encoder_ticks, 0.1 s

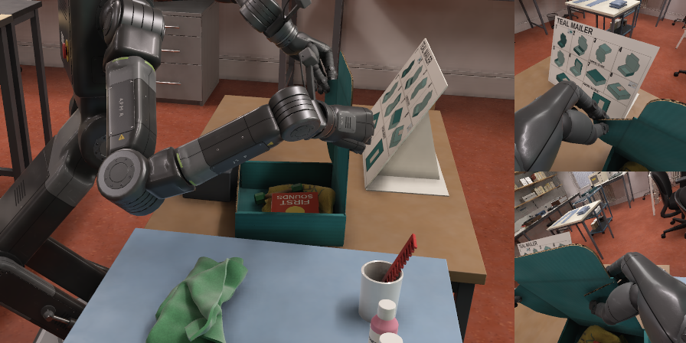R joints -17 47 51 108 97 -68 30, 379 -460 1007, 35 79 -50, 91 -41 0, 12, tips 14 29 124, 20 55 125, 4 57 125, -12 56 122, -28 55 110. L joints 96 -13 -91 87 47 -86 141, 445 -244 1013, 20 -54 -82, -90 -43 6, 0, tips 13 -39 125, 21 -50 125, 5 -56 127, -12 -46 120, -27 -49 109. Torso joints 282. Base. Camera -210 -1507 1468, 33 84 -43, 94 -35 3
1850,2580,2623,3271,3151,1279,2386,12,14,29,124,20,55,125,4,57,125,-12,56,122,-28,55,110,3145,1901,1008,3040,2585,1072,3650,0,13,-39,125,21,-50,125,5,-56,127,-12,-46,120,-27,-49,109,282,0,0,2048

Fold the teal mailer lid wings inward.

1849,2577,2619,3272,3148,1282,2387,11,15,30,124,20,55,125,4,58,125,-12,57,122,-28,54,109,3150,1852,1000,3003,2595,1016,3716,0,21,-64,114,20,-40,121,5,-45,122,-12,-46,120,-27,-50,109,285,0,0,2048
